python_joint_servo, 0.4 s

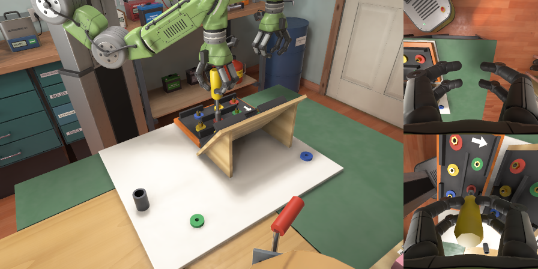R joints -22 -6 37 87 106 165 144, 435 -51 148, -2 1 -100, 96 -28 -2, 16, tips 18 -17 130, 18 15 131, -18 15 130, -18 -17 131. L joints 6 -13 72 47 131 133 4, 507 243 157, 0 0 -100, 51 86 0, 30, tips 18 23 131, 18 -23 131, -18 -22 130, -18 23 131. Torso joints 838. Base. Camera 778 -715 529, -43 69 -59, 88 48 -7
right.servo_j([-0.380, -0.109, 0.640, 1.523, 1.850, 2.877, 2.505])
right.gripper.move(0.016)
right.move_thumb(0.018, -0.017, 0.130)
right.move_index(0.018, 0.015, 0.131)
right.move_middle(-0.018, 0.015, 0.130)
right.move_ring(-0.018, -0.017, 0.131)
left.servo_j([0.106, -0.234, 1.258, 0.814, 2.288, 2.322, 0.077])
left.gripper.move(0.030)
left.move_thumb(0.018, 0.023, 0.131)
left.move_index(0.018, -0.023, 0.131)
left.move_middle(-0.018, -0.022, 0.130)
left.move_ring(-0.018, 0.023, 0.131)
torso.move(0.838)
base.move(0.000, 0.000, 0.000)

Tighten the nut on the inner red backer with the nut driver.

right.servo_j([-0.390, -0.136, 0.677, 1.510, 1.886, 2.827, 2.333])
right.gripper.move(0.025)
right.move_thumb(0.018, -0.021, 0.130)
right.move_index(0.018, 0.019, 0.131)
right.move_middle(-0.018, 0.019, 0.130)
right.move_ring(-0.018, -0.021, 0.131)
left.move_middle(-0.018, -0.023, 0.131)
